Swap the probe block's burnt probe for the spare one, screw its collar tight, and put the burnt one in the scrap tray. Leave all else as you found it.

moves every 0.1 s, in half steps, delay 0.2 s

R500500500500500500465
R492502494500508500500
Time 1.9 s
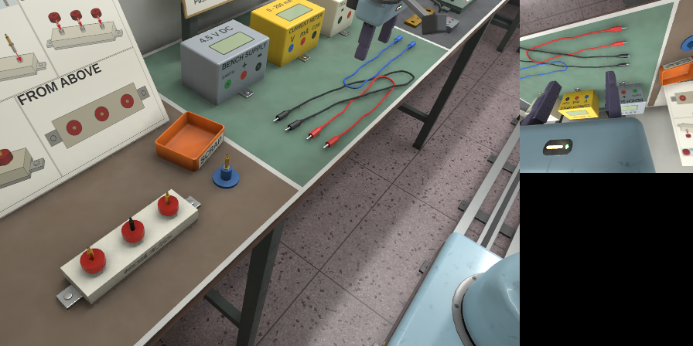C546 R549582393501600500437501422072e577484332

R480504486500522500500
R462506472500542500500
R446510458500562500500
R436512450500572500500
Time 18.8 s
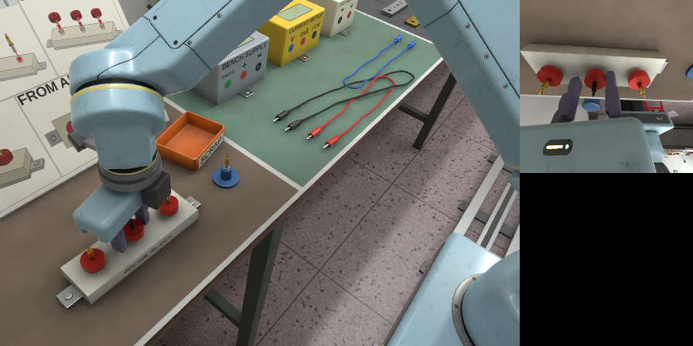C546 R472615330500600500552500586037e535517354

R506496488500608500500e494466436
R504498486500608500500
R502500484500604500500
R498500484500606498500
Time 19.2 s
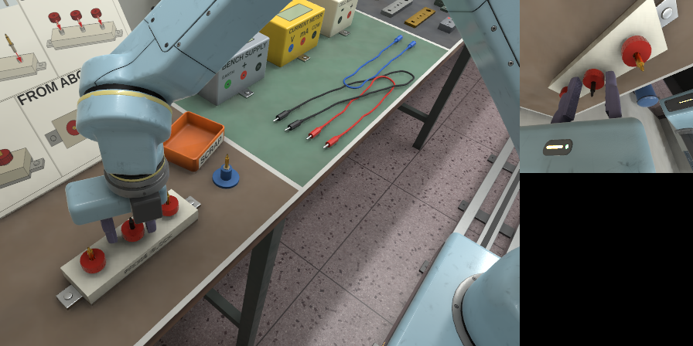C546 R474614328500600500595500531037e534509341

R496500484500610498500
R492500486500612500500
R488500488500614500500
R484500490500616498500
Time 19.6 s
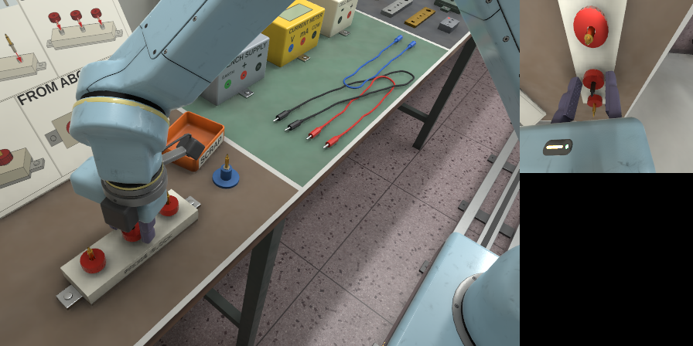C546 R474614325500600500588500452037e532506332

R484500492500618498500
R484500496500616498500
R482500502500616500500
R482500506500618500500
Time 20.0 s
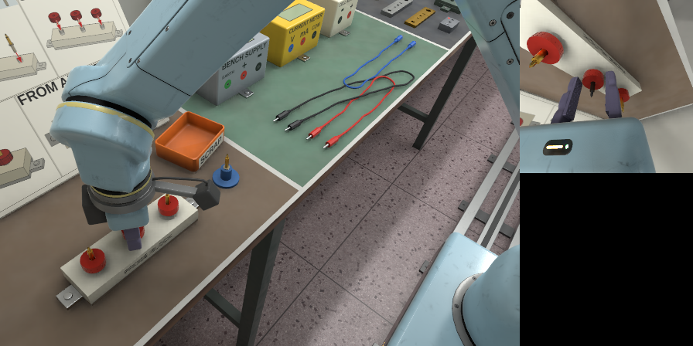C546 R470614322500600500509500400037e528506319

R486500508500618500500
R488500512498618498500
R490500514498618498500
R492500516500616500500
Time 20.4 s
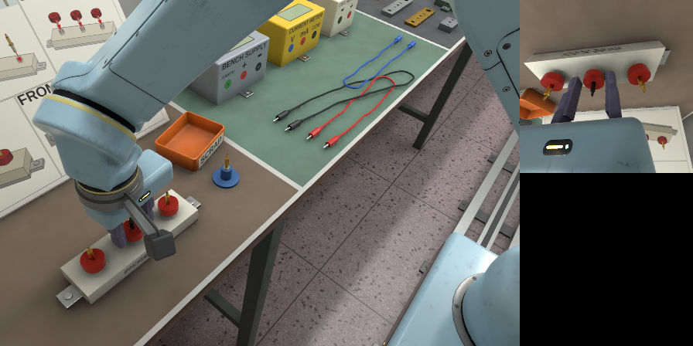C546 R467614323500600500436500423037e526507313

R498500516500618500500
R502500518500618498500
R504500518498616498500
R506500514498614500500
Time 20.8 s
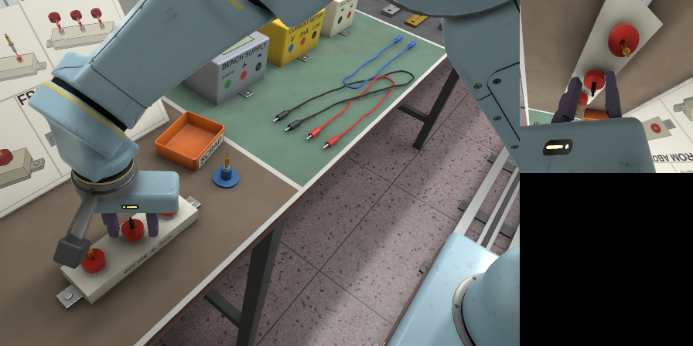C546 R466614327500600500401500513037e522509303

R512502514500616500500
R514502510500616498500
R516500506500618498500
R518500504500616500500
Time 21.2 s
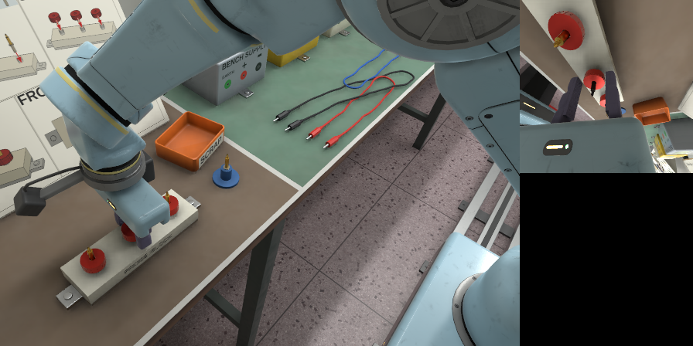C546 R468614330500600500447500585037e521512295

R518500500500618500500
R514500496500604500500
R508500492500580500500
R504500492500550500471
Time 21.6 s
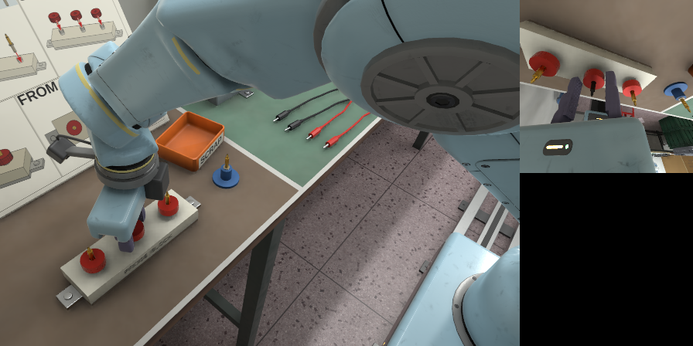C546 R471614331500600500521500598037e520514287

R500500496500522500500
R500500498500506500500
hold
hold
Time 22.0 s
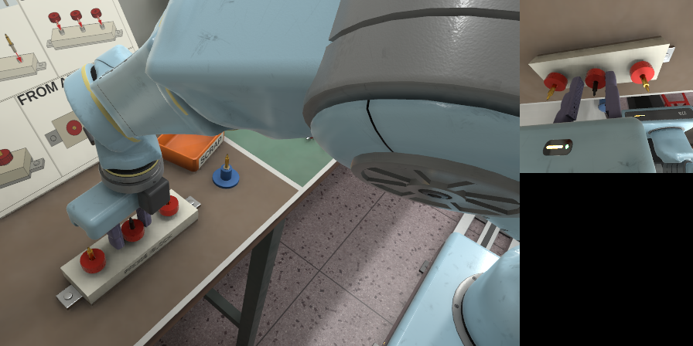C546 R472614330500600500559500581030e519517281

hold
hold
hold
R498500500500476500500
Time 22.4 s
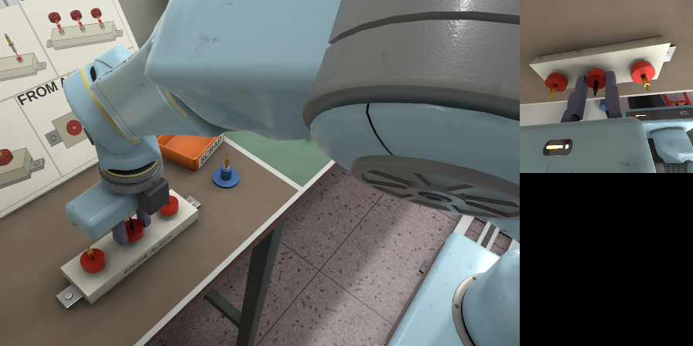C546 R472614329500600500560500580027e519517280

R494500502500450500500
R492500502500420500500
R488500502500396500500
R488500498500384500500
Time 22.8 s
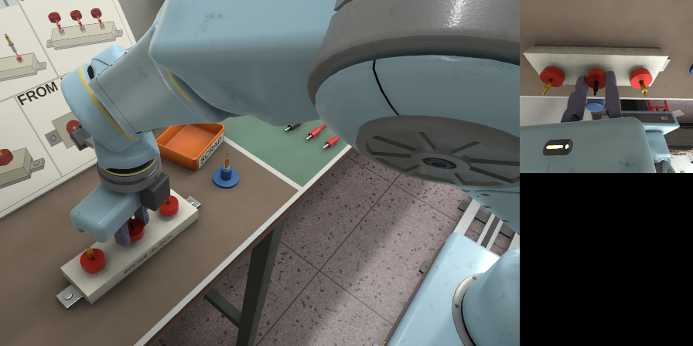C546 R471614330500600500538500593027e519516283

R488500496500382502500
R488500492500382502500
R490500490500382500500
R492500488502384500500
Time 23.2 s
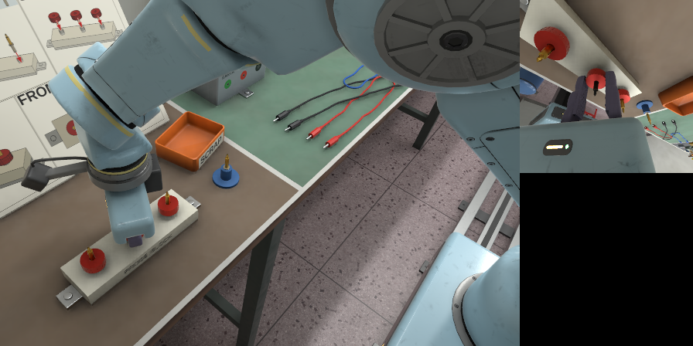C546 R468614330500600500453500588027e521512293

R494500486502384502500
R498500486500382502500
R500500486500384502500
R504500486500382502500
